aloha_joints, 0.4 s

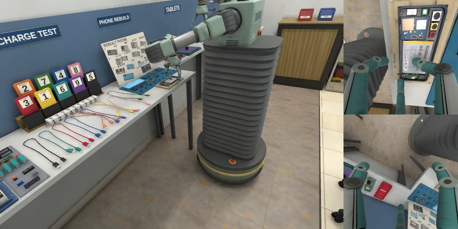R joints 103 53 -77 123 -119 133 114, 380 -247 1081, 0 0 -100, 0 100 0, 142, tips 0 -82 147, 71 41 147, -71 41 147. L joints 69 47 -84 125 -136 107 73, 367 184 833, -8 -5 -100, 86 50 -10, 60, tips 0 36 146, 33 -19 146, -34 -20 146. Torso joints 349. Base. Camera -298 1200 1310, 49 -68 -54, -84 -54 -8
[1.201, 0.814, -1.471, 2.176, -2.380, 1.868, 1.273, 0.42, 0.000, 0.036, 0.146, 0.033, -0.019, 0.146, -0.034, -0.020, 0.146, 1.801, 0.931, -1.337, 2.145, -2.077, 2.327, 1.990, 1.00, 0.000, -0.082, 0.147, 0.071, 0.041, 0.147, -0.071, 0.041, 0.147, 0.349, 0.000, 0.000, 0.000]

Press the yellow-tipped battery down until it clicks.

[1.217, 0.820, -1.451, 2.170, -2.323, 1.883, 1.247, 0.45, 0.000, 0.042, 0.147, 0.033, -0.019, 0.147, -0.034, -0.020, 0.147, 1.803, 0.933, -1.334, 2.150, -2.075, 2.329, 1.993, 1.00, 0.000, -0.082, 0.147, 0.071, 0.041, 0.147, -0.071, 0.041, 0.147, 0.349, 0.000, 0.000, 0.000]
